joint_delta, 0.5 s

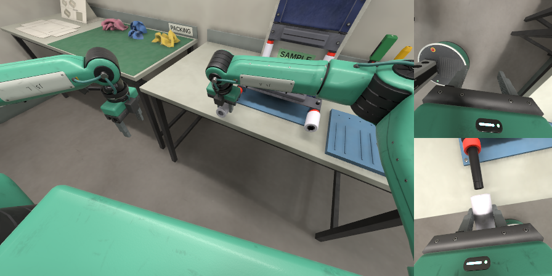R joints 97 4 -98 84 -103 85 96, 633 80 873, 33 -9 -94, -26 -97 0, 41. L joints 114 77 -110 128 -84 90 -41, 430 369 893, 0 0 -100, 100 -1 0, 72. Torso joints 507. Base. Head 15 51. Camera 128 22 1292, 61 16 -78, 26 -97 0

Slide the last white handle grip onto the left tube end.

R490498498429498482435490 L500499500499500500500500
